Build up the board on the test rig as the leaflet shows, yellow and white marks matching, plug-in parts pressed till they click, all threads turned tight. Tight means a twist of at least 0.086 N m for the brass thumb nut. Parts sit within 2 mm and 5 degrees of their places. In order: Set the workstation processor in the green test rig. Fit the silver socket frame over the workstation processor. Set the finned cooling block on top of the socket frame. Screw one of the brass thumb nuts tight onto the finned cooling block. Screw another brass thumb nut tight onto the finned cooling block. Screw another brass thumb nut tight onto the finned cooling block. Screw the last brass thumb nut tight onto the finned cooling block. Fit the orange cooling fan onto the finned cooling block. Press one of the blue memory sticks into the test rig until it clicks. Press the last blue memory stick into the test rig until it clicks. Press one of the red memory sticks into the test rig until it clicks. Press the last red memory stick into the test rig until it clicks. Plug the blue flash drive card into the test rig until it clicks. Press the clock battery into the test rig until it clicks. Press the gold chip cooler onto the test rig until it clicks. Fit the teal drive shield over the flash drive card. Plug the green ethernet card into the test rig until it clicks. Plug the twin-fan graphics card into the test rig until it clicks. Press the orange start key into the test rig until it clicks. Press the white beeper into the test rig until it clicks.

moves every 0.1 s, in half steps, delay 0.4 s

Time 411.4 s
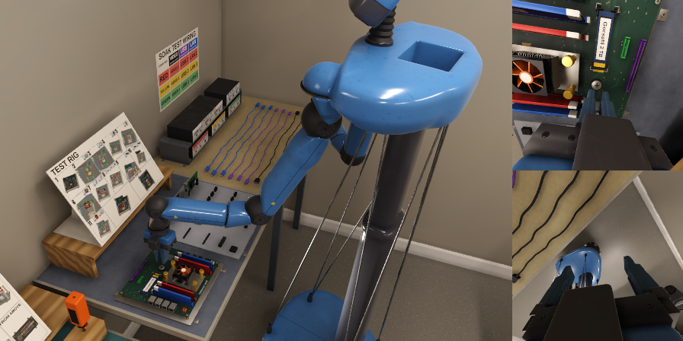C535 R579770694500600500577500564094e608734623 L434779520500600500411500546021e514727525

L517504620500560500500
L517506616500558500500
L516506601502552499500
L512504586502542499500
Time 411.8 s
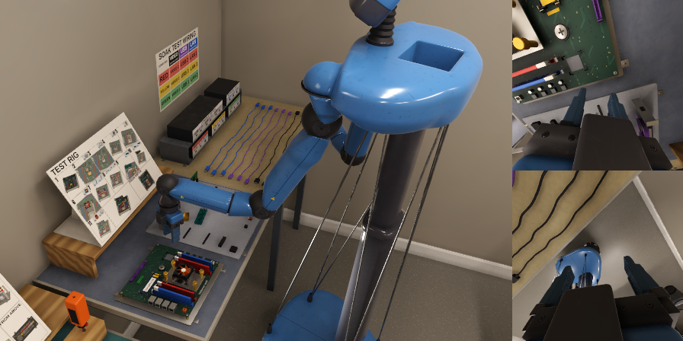C535 R580770695500600500577500564094e608734623 L438779544500600500437500578042e516727531

L508504565502532499500
L507502545502522499500
L504500522500512500500
L502500506
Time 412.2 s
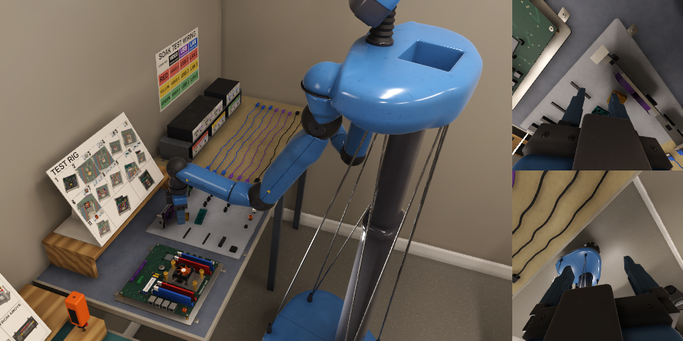C535 R579770694500600500577500564094e608734623 L442780572500600499481501598045e515725542

L500500500
hold
hold
L498516501
